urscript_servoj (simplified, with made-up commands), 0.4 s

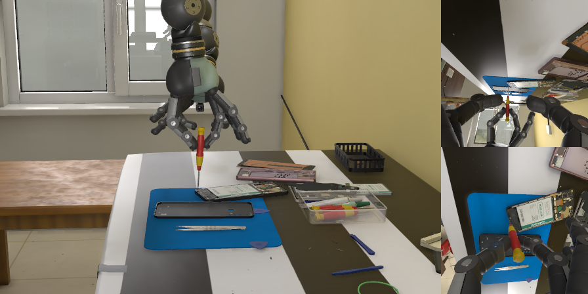R joints 96 -14 -120 107 -65 -8 -159, 336 74 806, 12 -6 -99, 98 14 11, 6, tips 0 -12 144, 23 78 145, 0 11 146, -23 78 145. L joints 74 81 -117 111 -30 24 -64, 348 270 788, 0 -71 -71, 100 0 0, 29, tips 0 24 129, 23 -102 129, 0 -23 131, -23 -103 129. Torso joints 729. Base. Camera 321 -1054 1051, 4 97 -22, 100 -4 0
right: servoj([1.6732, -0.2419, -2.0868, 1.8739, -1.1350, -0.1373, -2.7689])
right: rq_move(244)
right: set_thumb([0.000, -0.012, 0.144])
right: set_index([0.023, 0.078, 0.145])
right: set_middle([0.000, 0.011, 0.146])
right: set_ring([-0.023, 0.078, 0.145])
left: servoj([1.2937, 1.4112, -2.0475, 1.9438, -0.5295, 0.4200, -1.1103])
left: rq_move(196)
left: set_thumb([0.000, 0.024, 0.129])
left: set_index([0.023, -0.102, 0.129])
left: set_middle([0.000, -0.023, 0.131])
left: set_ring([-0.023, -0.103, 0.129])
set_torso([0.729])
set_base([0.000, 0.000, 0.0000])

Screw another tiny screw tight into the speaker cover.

right: servoj([1.6666, -0.2351, -2.0999, 1.8638, -1.1244, -0.1421, -2.7836])
right: rq_move(255)
right: set_thumb([0.000, 0.006, 0.136])
right: set_middle([0.000, -0.020, 0.127])
left: set_index([0.023, -0.102, 0.130])
set_base([0.000, 0.000, -0.0001])
